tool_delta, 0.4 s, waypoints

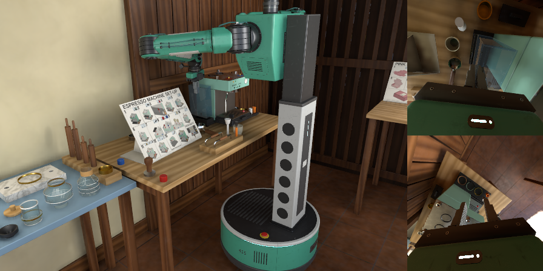R 240 224 2167, 0 100 0, 99 0 10, 40. L -51 412 1842, 4 99 12, 63 -12 77, 3. Base. Camera 628, -1 35 94, 100 2 0

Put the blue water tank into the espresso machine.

R500500500500500500500 L499497508498501500497 B500500500
